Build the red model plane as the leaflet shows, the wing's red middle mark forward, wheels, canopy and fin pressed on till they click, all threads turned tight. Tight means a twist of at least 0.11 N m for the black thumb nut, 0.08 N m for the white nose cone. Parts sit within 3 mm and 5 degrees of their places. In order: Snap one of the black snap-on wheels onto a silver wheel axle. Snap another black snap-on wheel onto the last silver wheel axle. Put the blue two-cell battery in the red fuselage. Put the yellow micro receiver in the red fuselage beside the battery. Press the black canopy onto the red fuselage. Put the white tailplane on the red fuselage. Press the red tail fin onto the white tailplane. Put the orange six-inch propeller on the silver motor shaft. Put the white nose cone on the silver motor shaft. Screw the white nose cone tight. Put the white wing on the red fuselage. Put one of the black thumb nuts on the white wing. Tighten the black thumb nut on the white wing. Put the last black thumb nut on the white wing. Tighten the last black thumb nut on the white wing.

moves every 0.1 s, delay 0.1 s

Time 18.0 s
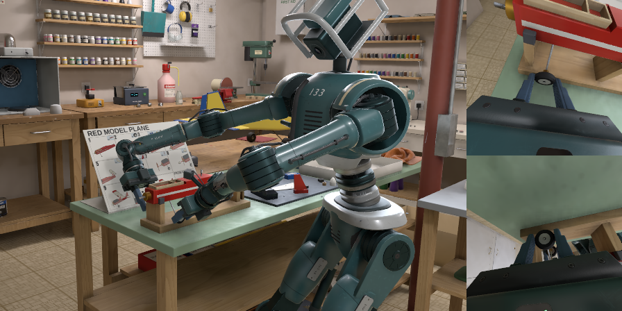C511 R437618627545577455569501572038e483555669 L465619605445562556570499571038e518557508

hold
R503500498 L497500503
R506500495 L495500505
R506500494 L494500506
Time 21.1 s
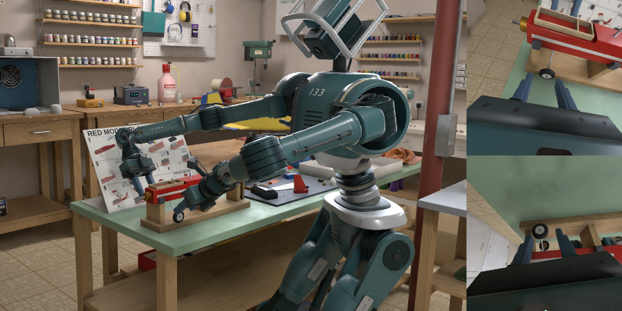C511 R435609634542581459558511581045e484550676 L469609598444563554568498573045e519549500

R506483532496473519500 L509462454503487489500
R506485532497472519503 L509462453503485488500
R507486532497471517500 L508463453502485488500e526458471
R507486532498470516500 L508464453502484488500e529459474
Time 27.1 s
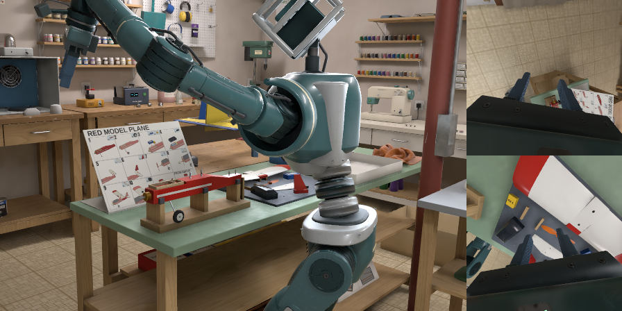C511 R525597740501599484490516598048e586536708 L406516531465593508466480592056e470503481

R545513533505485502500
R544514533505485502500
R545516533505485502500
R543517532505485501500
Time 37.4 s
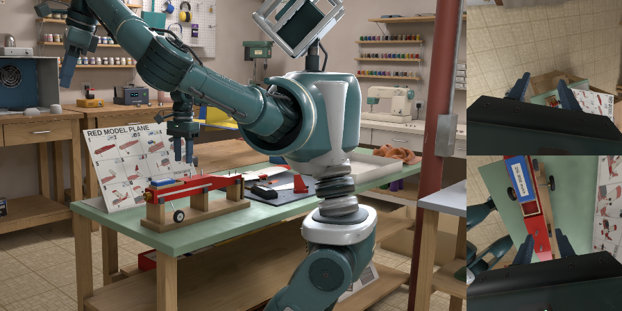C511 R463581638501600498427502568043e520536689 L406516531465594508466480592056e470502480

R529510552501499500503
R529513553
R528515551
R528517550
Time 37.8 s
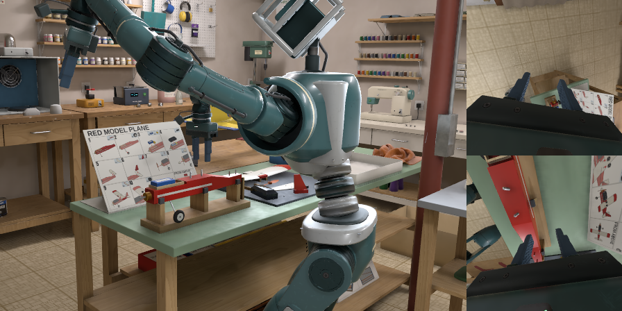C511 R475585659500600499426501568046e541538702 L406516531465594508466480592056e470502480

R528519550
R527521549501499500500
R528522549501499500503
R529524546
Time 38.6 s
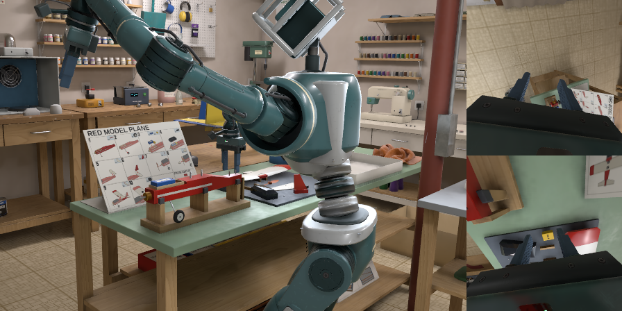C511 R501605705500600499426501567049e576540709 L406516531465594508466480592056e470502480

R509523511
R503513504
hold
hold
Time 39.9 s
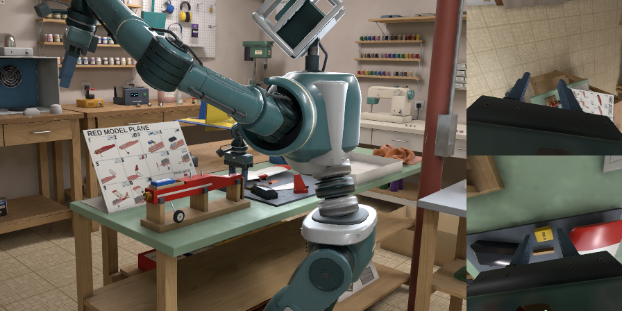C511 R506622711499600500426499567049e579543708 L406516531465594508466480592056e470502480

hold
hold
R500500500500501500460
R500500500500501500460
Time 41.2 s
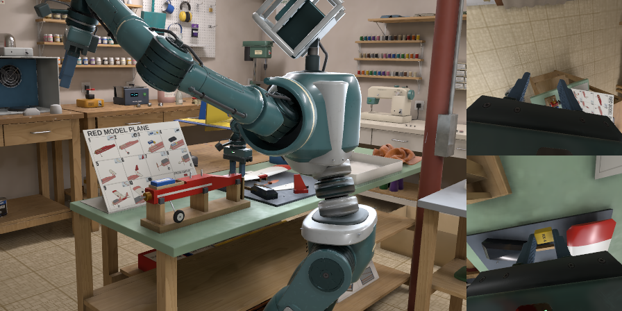C511 R504613708499600500426499568033e579541708 L406516531465593508466480592056e470503480

R475463458
R474467455
R473470453
R473473451499501500500
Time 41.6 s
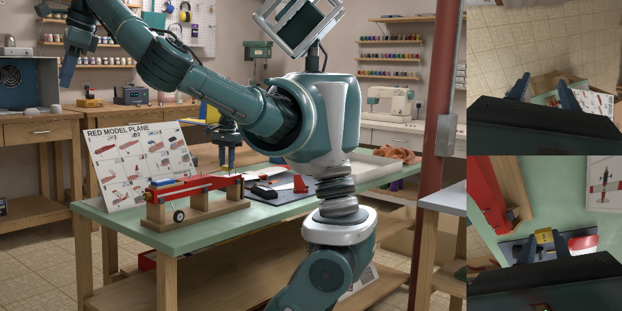C511 R494596690499600500426499568033e568539709 L406516531465593508466480592056e470503481

R473476450e455493492
R472479450e452493488
R472481449500500500500
R472484447
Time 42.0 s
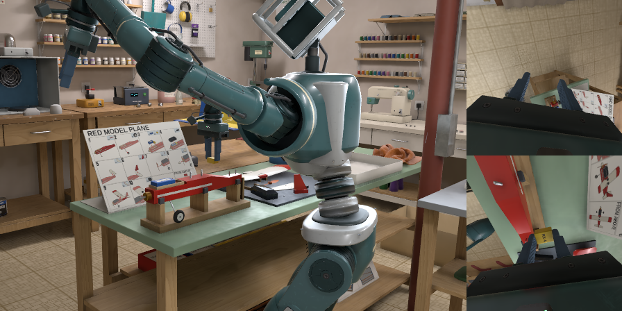C511 R482585668500600500427500568033e548537705 L406516531465593508466480592056e470503481

R471487446
R470491447500501501500
R470495447
R471503449
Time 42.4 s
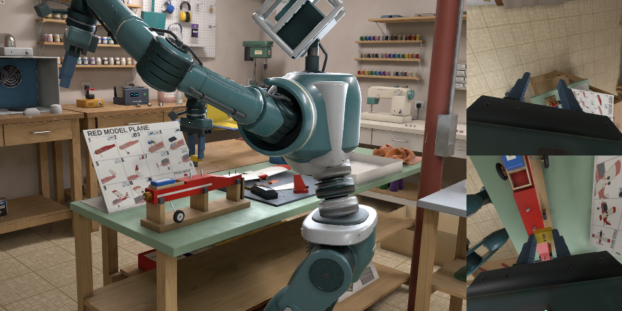C511 R469579644500600500427500569033e526536694 L406516531465593508466480592056e470503480

R472509452499500500500
R479515466
R488518482
R495512494
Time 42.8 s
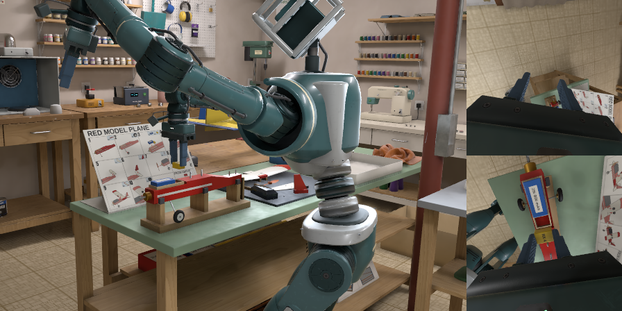C511 R458582624500600500428500569033e511537679 L405516531465594508466480592056e470503480

R499504499
hold
hold
R500504501499500505500
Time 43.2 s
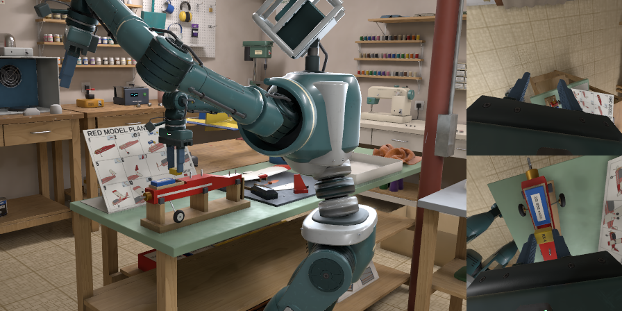C511 R457586622500600500428500569033e510538677 L406516531465593508466480592056e470503480

R501508502499501511500
R501509502498501512500
R501508501498500511500
R500508500
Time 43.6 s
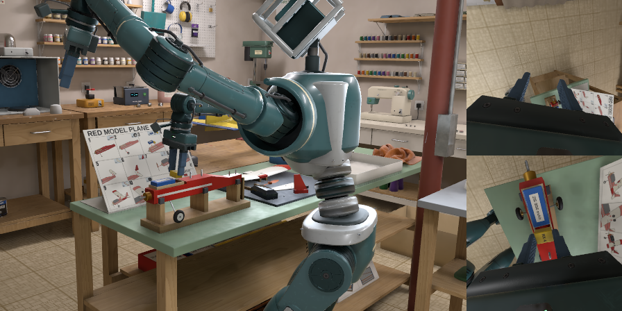C511 R457588623489599498429493570033e513541682 L406516531465594508466480592056e470503480

R500507500
R501504500500500500500
R503502500
R504500500
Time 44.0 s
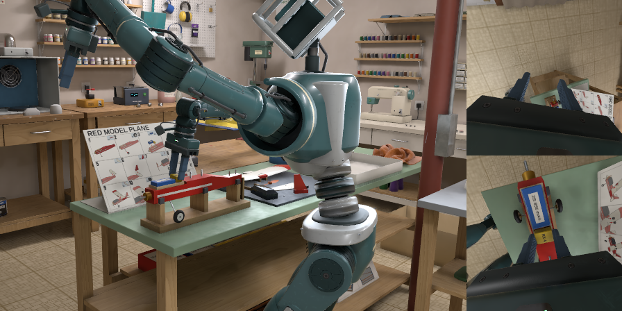C511 R458591623482598497429489570033e515542683 L406516531465594508466480592056e470503480

R504501501
R504502501501500495500
R503503501502500490500
R501504501502500487500
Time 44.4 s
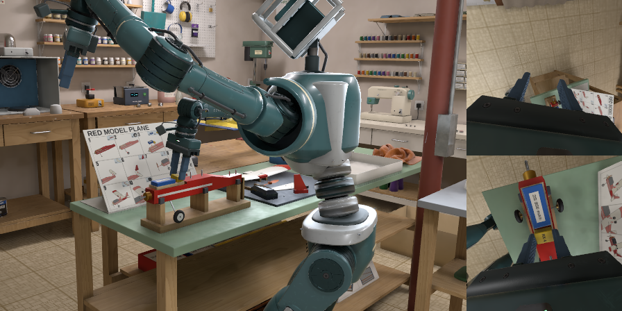C511 R458591623481598497429489570033e515542683 L405516531465594508466480592056e470503480

R501505501502500488500
R501504501502500492500
hold
hold
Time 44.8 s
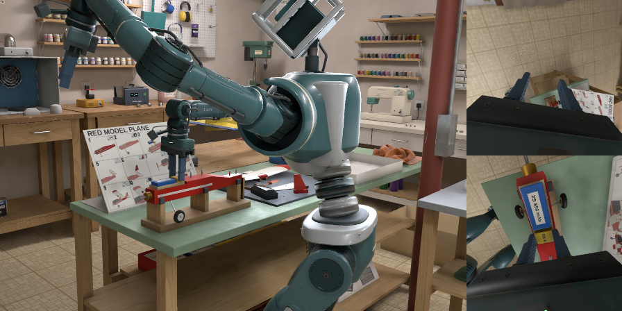C511 R458592623498600500428499569033e511542678 L405516531465594508466480592056e470503480

hold
R501502501
R501504501500500499510
R501504501500500499507
hold
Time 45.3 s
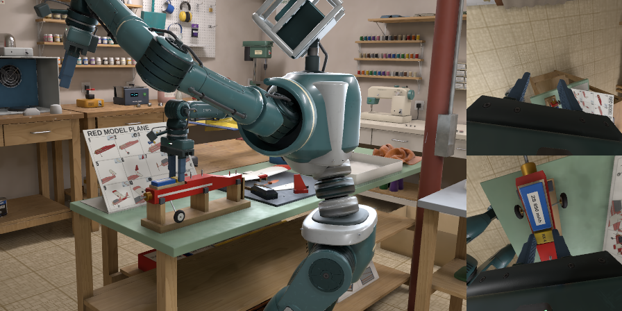C511 R458593623498600500428499569034e511542678 L406516531465594508466480592056e470503480

hold
hold
hold
R500487501
R504475504500500500503
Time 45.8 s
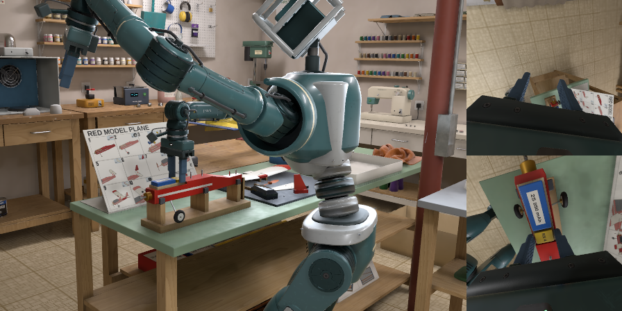C511 R458594623499600500428499570040e511542678 L406516531465594508466480592056e470503480

R519475518
R534482533500500500505
R542490542
R544496544500499500504
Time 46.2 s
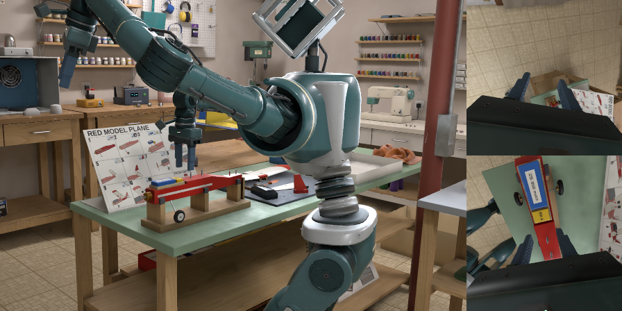C511 R464585628499600500428499569047e518538687 L405516531465594508466480592056e470503480

R544501544500493499500
R544503545500486499505
R545505545500480499500e560496525
R545507545500474499505
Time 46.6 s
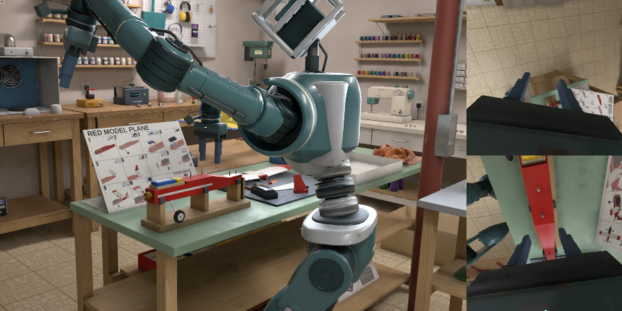C511 R482583648498600500423499564056e541538702 L406516531465594508466480592056e470503480

R544509545500471499500
R544511544501469499500
R543514543501468499500
R542517543500468499500
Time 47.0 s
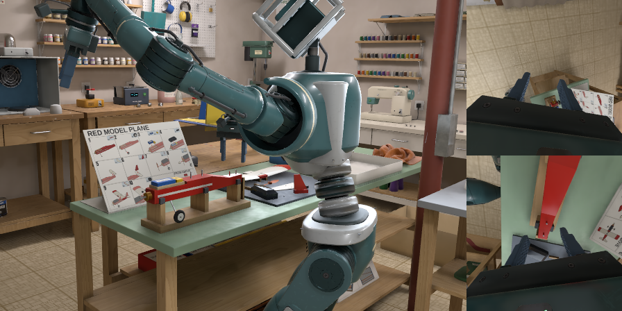C511 R504587670499600500403499524062e570537709 L406516531465594508466480592056e470502480

R541521541500468499500
R540526539500468499503
R535533535500471499500
R529539529500475499500
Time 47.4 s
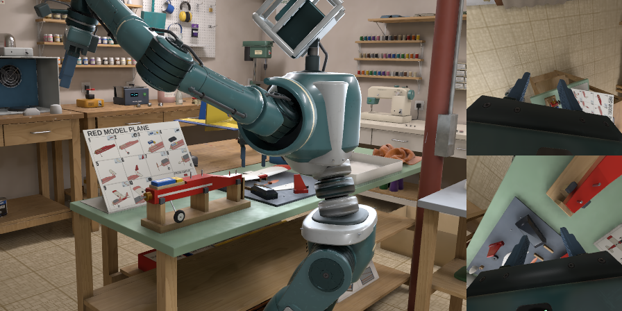C511 R522597689499600500403499476065e596534705 L406516531465594508466480592056e470502480

R518535518500484500500
R508527509500492500500
R502514503
R500504500
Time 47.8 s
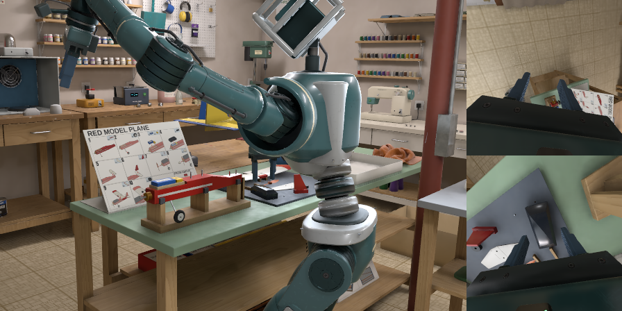C511 R530612698500600499412500452065e602533703 L406516531465594508466480592056e470502480

hold
hold
R501509501501500500500
R501518502502500500500
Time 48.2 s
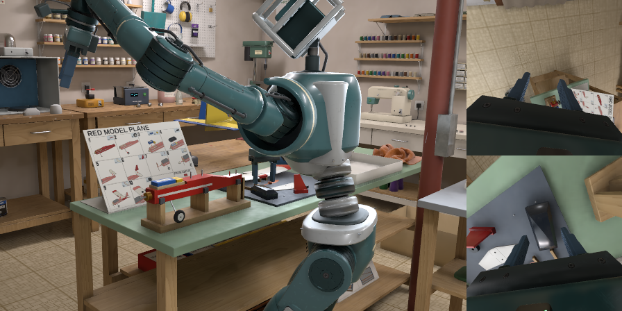C511 R530613698500600499412500452065e602533703 L406516531465594508466480592056e470502480

R501520502
R500517501
R500514500
R500511500
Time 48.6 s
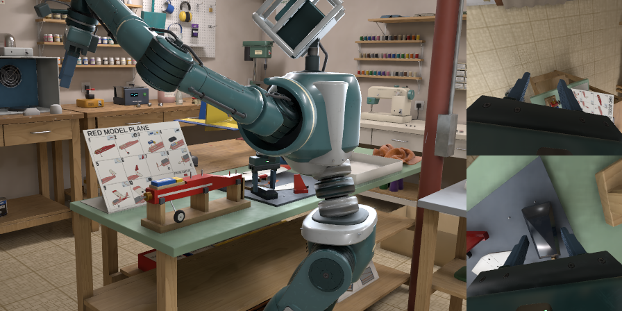C511 R530622698500600501412500452065e599535704 L406516531465594508466480592056e470502480

R501506499
hold
hold
R499500500500500500460
R499500501500500500460
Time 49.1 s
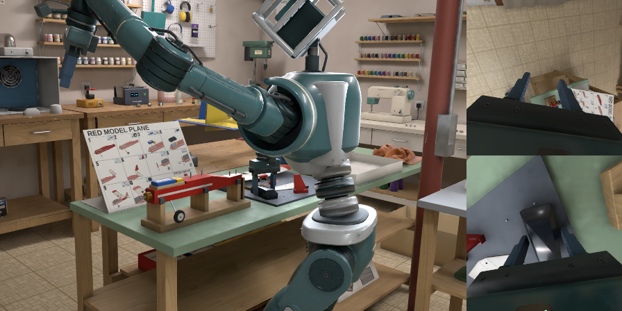C511 R531624698500600501412501452065e598535704 L406516531465594508466480592056e470502480

R500500501500500500460
R500499500500500500460
R500500500500500500490
R500500500500500500490
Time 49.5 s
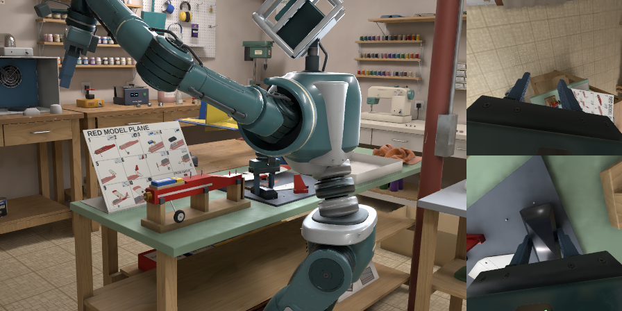C511 R531624698500600501412501452049e598535704 L406516531465594508466480592056e470502480

R500500500500500500490
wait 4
R500488499
R499475498
R495462495
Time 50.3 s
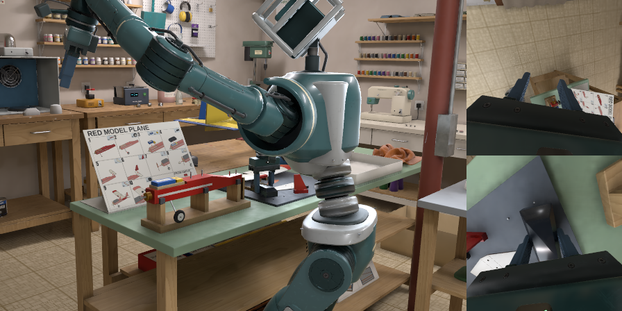C511 R530620698500600501412500452049e599535704 L406516531465594508466480592056e470502480

R488453490
R482453482500503499500
R475455475500508499500
R470461470500512500500
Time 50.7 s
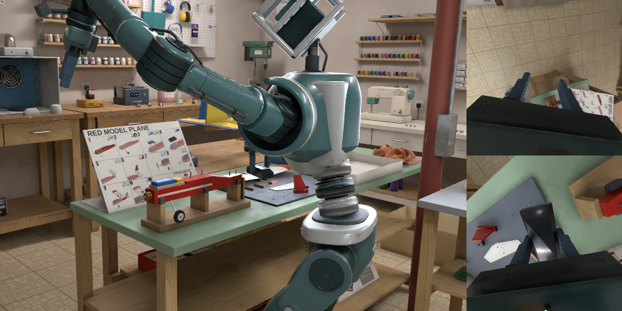C511 R525601692500600501411501455049e599533704 L406516531465593508466480592056e470502480

R466467467500515500500e456504512
R463473464500517500500e447503510
R461476462500519501500e442502506
R461482461500519501500e440502501
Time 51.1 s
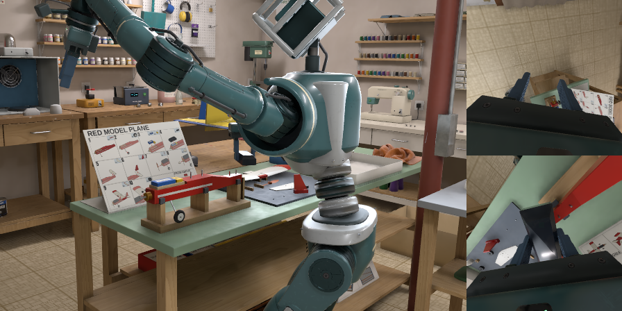C511 R509586677500600501403501477049e581535709 L406516531465594508466480592056e470503480

R461485461500519501500e439499496
R459488460500520501500e439499491
R459490459500521501500e439498485
R459494459500521501500e442498480
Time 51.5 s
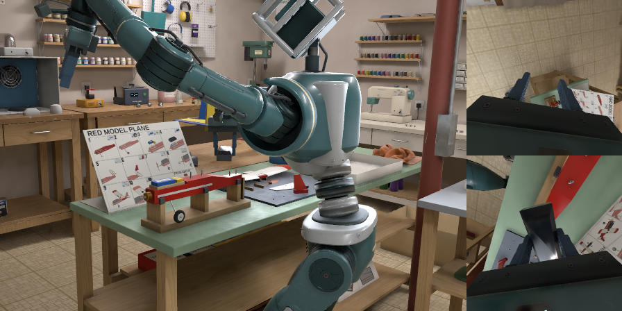C511 R494580661500600502400500503049e554535707 L406516531465594508466480592056e470502480

R458496459499521501500e446498476
R458498459499520501500
R458501458500520501500
R459504459500520501500
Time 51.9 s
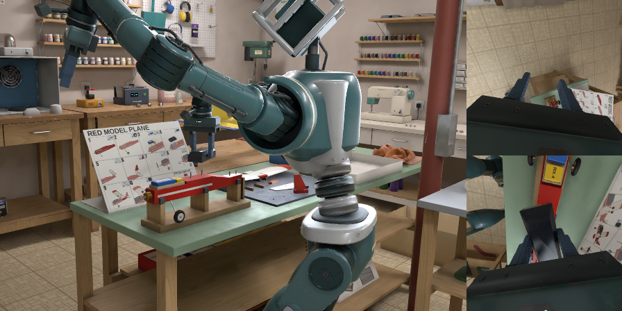C511 R476578643500600501406500534049e529534696 L406515531465593508466480592056e470502480

R460506459500519501500
R461510461500518501500
R465513464500516501500
R475515473500512502500
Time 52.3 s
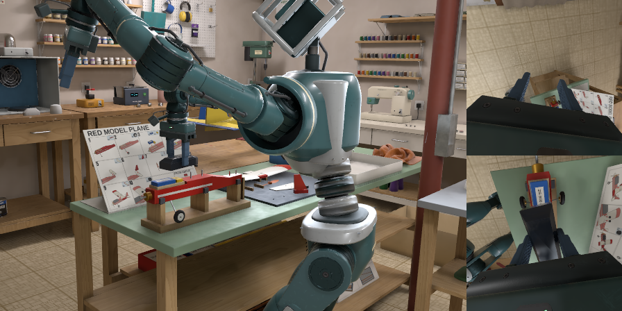C511 R457581622501600501422500562049e510535678 L406516531465594508466480592056e470502480

R485514484500507502500
R493509494499503501500
hold
hold
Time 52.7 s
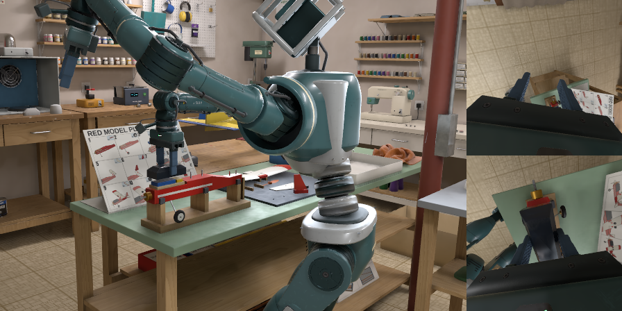C511 R451586616500600501428499569049e505537669 L406516531465594508466480592056e470502480

R500500500
R500501500
R500506500
R500512501
R500514501
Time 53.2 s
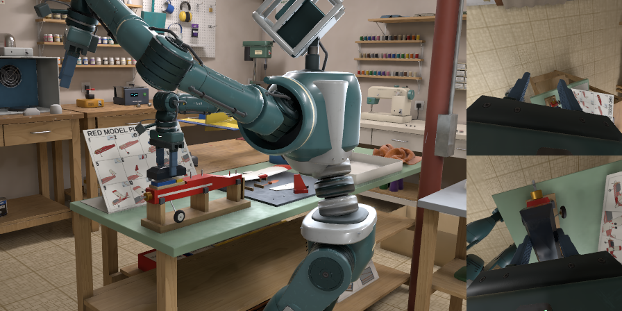C511 R451587616500600501428499569049e505538670 L406516531465594508466480592056e470502480

R500514501
R500512500
R500511500
R500509500
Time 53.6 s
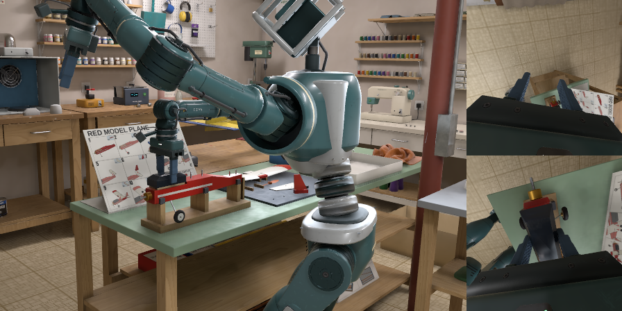C511 R451593616500600501428499569049e505541670 L406516531465594508466480592056e470502480

R500510500
R500514500501500500500
R500516500
R500517500
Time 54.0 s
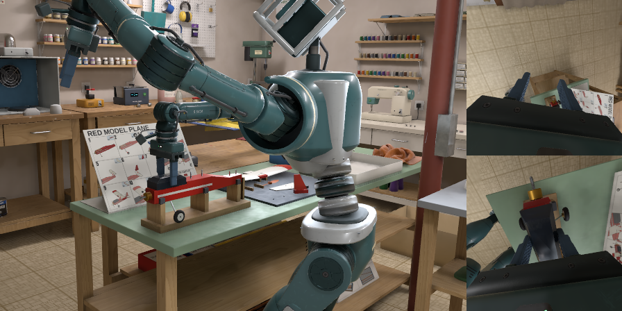C511 R451594616499600500428500569049e505541669 L406515531465593508467480592056e470502480

R500516500
R500512500
R500506500
R500501500
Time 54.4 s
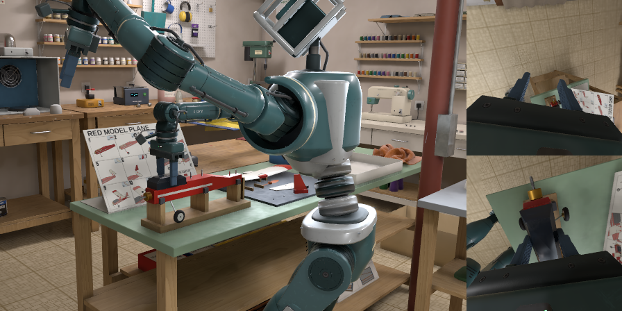C511 R451594616499600500428500569049e505541669 L406516531465593508466480592056e470502480

R500496500
hold
R500496500501500500500
hold
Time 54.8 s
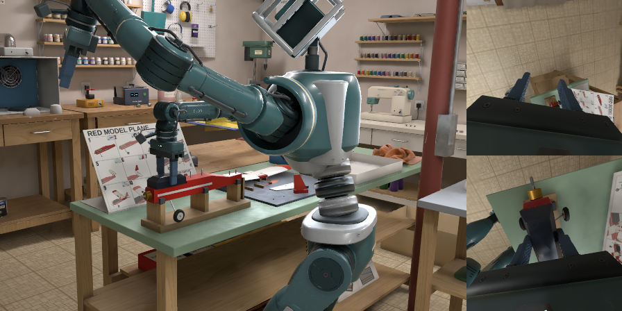C511 R451593616499600500428499569049e505541670 L406516531465594508466480592056e470502480

hold
R500502500
R500505500500500500510
R500504500500500500507
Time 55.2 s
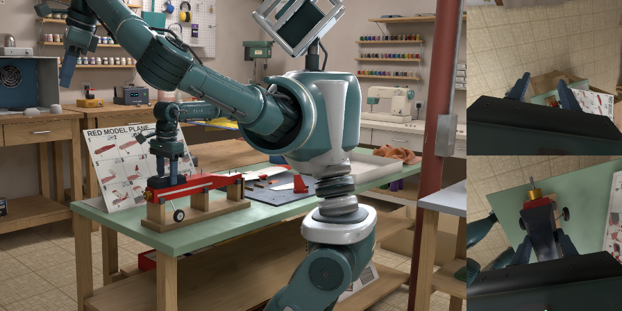C511 R451594616499600501428499569050e505541670 L406516531465593508466480592056e470502480

hold
hold
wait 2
R500488500
R501475502
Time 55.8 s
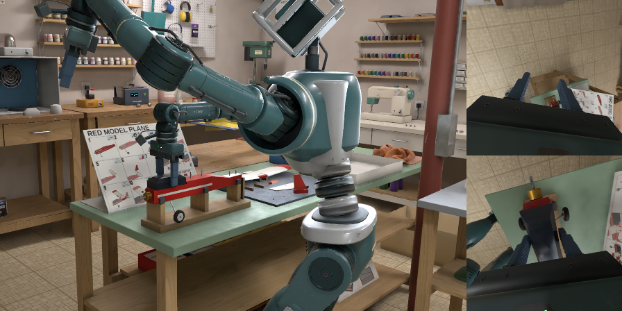C511 R451594616499600501428499569056e505541670 L406516531465594508466480592056e470502480

R504465510500502500500
R509461521501504501500
R513460533502507502500
R516462540502510503500
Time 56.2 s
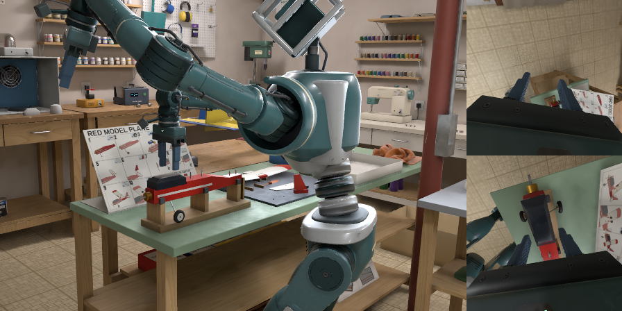C511 R453580621498600501430498571056e507534674 L406516531465594508466480592056e470502480

R517462544502512504500e527477531
R517464545502512504500e530472529
R517465545502513504500e533474527
R518465546502514504500e535475524
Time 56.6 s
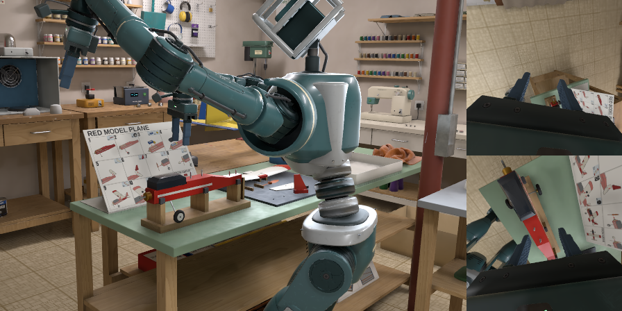C511 R460564639493600505443492582056e519524687 L406516531466594508466480592056e470503481

R518468546502514504500e536477521
R518468545502513505500e535482518
R518467546502514505500e536488517
R518467547501514505500e537484513
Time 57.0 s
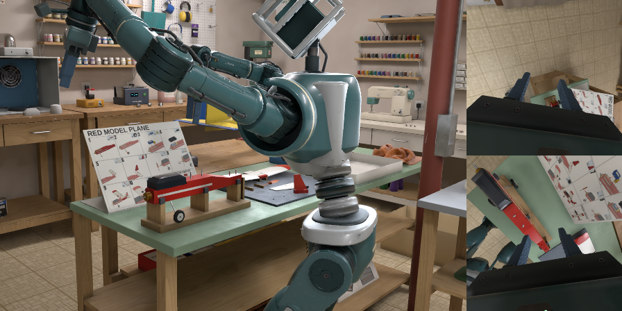C511 R468549660487599510462486591056e535515697 L406516531465593508466480592056e470503481

R518468546501514506500e537485511
R518469546501513506500e533492509
R518470547501513506500
R518470548501513506500
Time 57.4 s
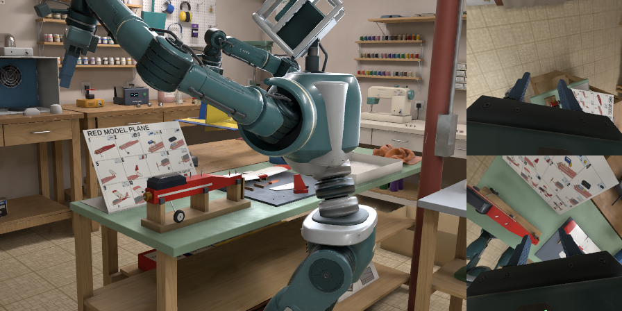C511 R476534680480597514483482597056e551509703 L406516531465593508466480592056e470503481

R519470548500513506500
R519471548500512505500
R518474547500511505500
R517478545500510505500
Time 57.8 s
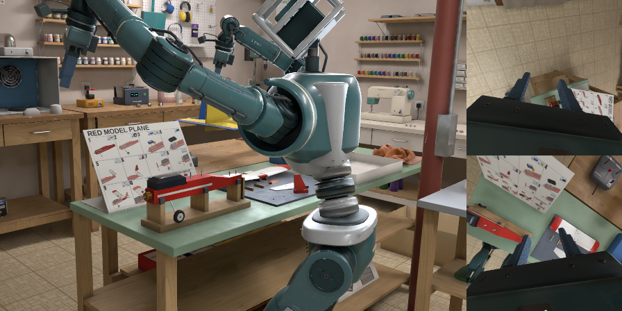C511 R484521702475595518504482598056e561509705 L406516531465593508466480592056e470503481

R514487535501507503500
R510496524501504502500
R504501512
hold
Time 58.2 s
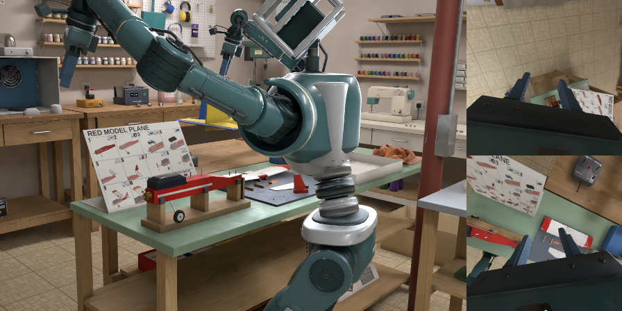C511 R490515717472594521516483597056e566510706 L406516531465593508466480592056e470503481

R500500500
R500500499
hold
hold
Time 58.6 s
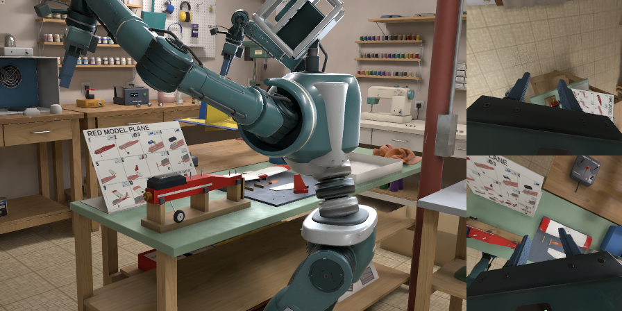C511 R491515718472593521516483597056e566510706 L406516531465594508466480592056e470503481

B500499498
B500495493
B500491486
B500486477
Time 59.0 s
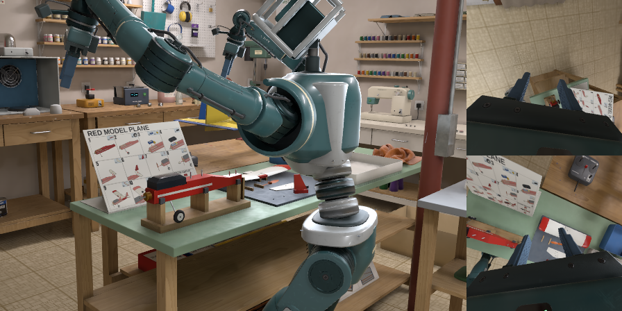C511 R492515719472593522517482597056e568510706 L405516533466594508467480592056e470503482

B499481469
B499477463
B499474458
B499471452
